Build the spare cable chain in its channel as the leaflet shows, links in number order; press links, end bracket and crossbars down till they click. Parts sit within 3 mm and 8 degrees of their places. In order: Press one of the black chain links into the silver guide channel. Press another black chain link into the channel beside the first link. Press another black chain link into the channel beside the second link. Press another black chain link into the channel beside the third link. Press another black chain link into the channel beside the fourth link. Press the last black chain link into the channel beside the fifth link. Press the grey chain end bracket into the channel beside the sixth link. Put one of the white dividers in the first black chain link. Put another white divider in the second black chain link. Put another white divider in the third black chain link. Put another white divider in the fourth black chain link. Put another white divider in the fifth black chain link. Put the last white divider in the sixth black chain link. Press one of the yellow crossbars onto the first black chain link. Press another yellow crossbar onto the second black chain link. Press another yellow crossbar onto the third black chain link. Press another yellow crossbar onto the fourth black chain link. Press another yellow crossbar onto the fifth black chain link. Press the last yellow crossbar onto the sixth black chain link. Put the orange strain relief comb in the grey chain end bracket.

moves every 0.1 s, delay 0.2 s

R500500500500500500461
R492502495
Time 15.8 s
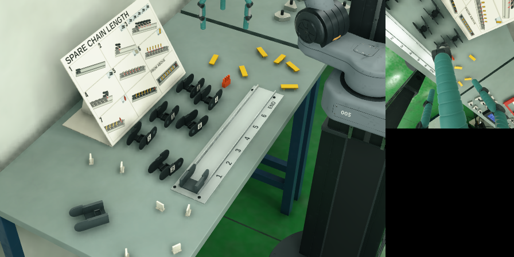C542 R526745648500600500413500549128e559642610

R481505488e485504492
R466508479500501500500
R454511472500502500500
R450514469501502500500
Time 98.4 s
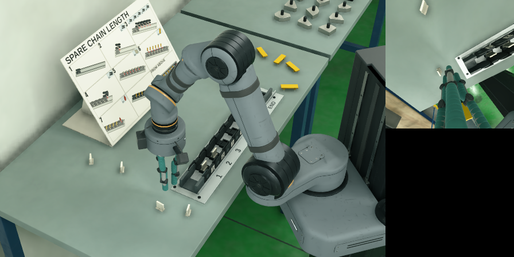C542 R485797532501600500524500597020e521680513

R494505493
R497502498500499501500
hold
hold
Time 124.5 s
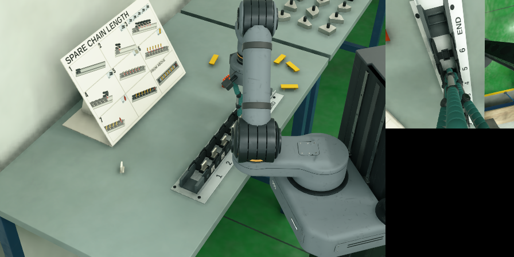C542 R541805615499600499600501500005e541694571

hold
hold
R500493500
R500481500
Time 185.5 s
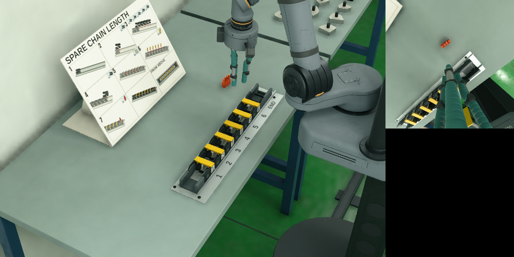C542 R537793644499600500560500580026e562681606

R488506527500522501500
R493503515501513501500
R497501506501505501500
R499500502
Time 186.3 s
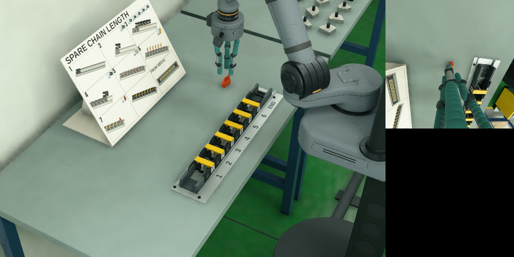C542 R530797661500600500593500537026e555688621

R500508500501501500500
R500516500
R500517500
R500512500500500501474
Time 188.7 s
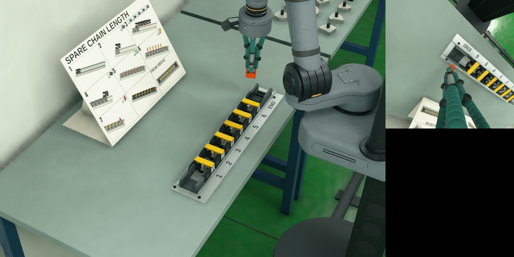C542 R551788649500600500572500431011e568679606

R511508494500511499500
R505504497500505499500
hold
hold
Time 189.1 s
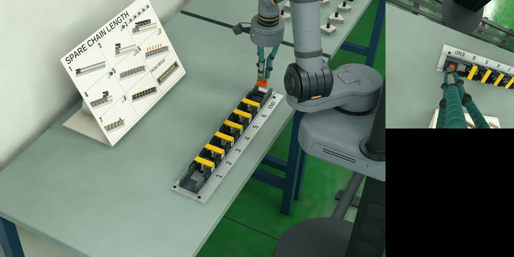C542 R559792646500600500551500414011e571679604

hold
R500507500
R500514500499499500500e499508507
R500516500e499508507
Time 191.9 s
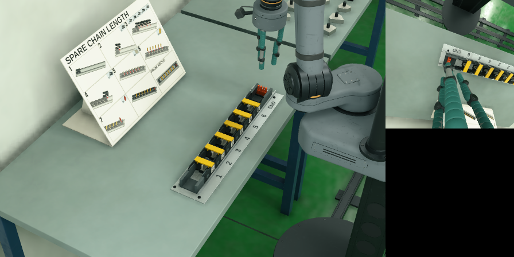C542 R559776645500600500551500414042e574676596

R500491500499500500540
R500498500499500500540
R499501500499500500540
R500501500500500500540
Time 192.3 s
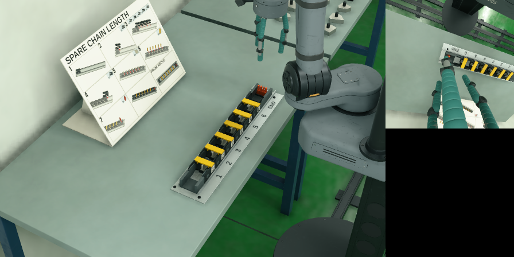C542 R559768645500600500551500414078e575674592

R500500501500500500536
hold
R500500500
hold
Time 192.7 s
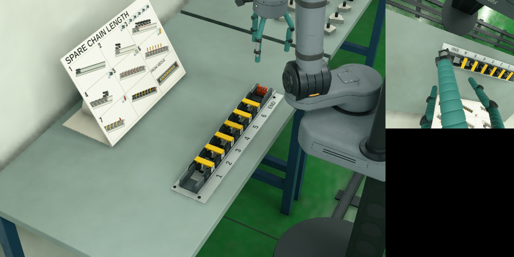C542 R559768645500600499551499414114e575674592

hold
hold
hold
hold
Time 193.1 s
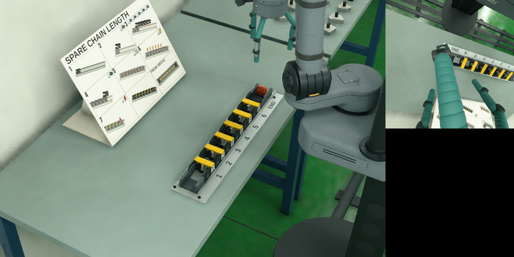C542 R559768645500600499551499414127e575674592

hold
hold
hold
hold
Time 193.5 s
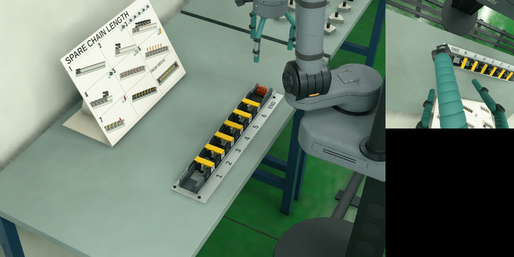C542 R559768645500600499551499414127e575674592

hold
hold
hold
hold
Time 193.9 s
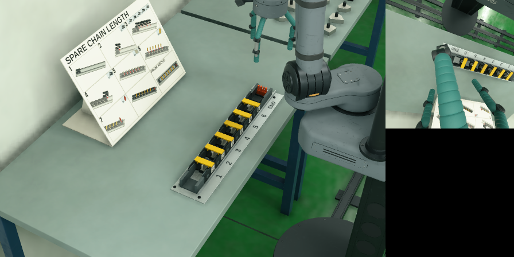C542 R559768645500600499551499414127e575674592

done
